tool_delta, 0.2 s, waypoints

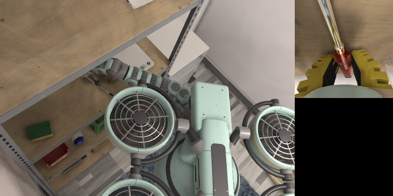R -112 1221 723, -43 86 27, -54 -1 -84, 21. Camera 1739, 17 88 44, 98 -19 0

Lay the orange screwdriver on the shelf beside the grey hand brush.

R500500500500500500533
